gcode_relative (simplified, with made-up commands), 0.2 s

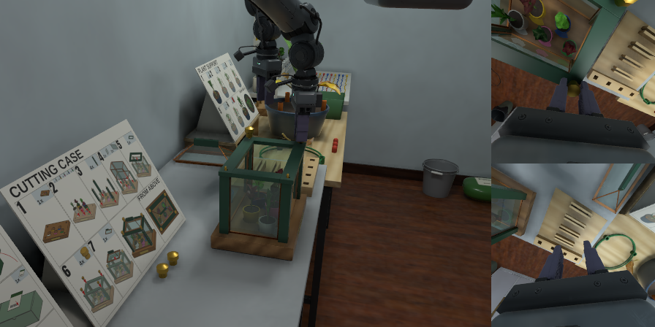R 328 -256 252, 0 0 -100, 54 -84 -1, 40. L 217 -34 214, 0 0 -100, 14 -99 0, 25. Base. Camera 244 1056 571, 10 -92 -38, -99 -12 3

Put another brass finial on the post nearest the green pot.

T2 G91 G1 X0.0 Y0.0 Z0.0 A0.0 B0.0 C0.0 S41.7
